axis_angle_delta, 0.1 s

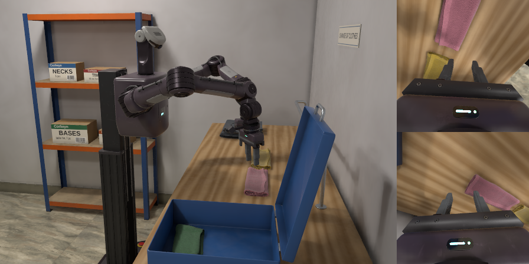R 560 -189 180, 7 4 -100, -57 83 0, 48. L 514 116 158, 0 0 -100, -94 -34 0, 42. Base. Camera 616 -1601 674, -19 95 -26, 98 19 0

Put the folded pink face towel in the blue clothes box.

right position: 0.2 0.9 -1.0; rotation: -0.05 0.11 -0.99 4.6
left position: 0.8 0.1 -0.8; rotation: 0.01 0.00 1.00 9.0
base: 0.0 0.0 0.0
